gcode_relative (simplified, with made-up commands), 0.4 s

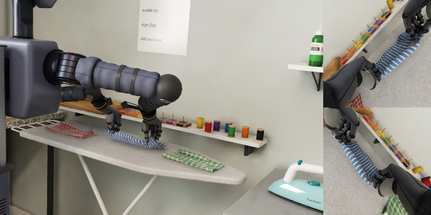R 484 -289 934, 4 1 -100, 96 29 4, 0, tips 17 48 121, 23 58 125, 3 52 123, -13 51 122, -28 53 110. L 497 -93 935, 4 -1 -100, -95 29 -4, 0, tips 16 -46 121, 21 -58 126, 5 -53 124, -13 -50 122, -28 -52 109. Base. Camera -926 -1122 1403, 86 47 -19, 49 -87 7

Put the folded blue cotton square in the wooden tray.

T1 G91 G1 X0.4 Y0.3 Z7.8
T2 G91 G1 X0.1 Y-0.2 Z6.9
